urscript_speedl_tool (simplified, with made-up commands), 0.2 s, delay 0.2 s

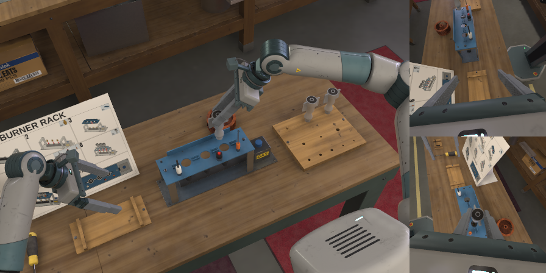R -18 889 776, -57 82 1, 2 0 100, 37. L -327 966 582, 51 83 23, 41 0 -91, 120. Base. Camera 1162, -5 78 62, 100 6 0

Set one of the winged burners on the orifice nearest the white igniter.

right: speedl(in_tool([0.096, -0.083, 0.123, 0.00, 0.00, 0.00]), a=5)
right: rq_move(255)
left: speedl(in_tool([-0.002, 0.000, -0.001, 0.00, 0.00, 0.00]), a=5)
left: rq_move(16)
set_base([0.000, 0.000, 0.00])
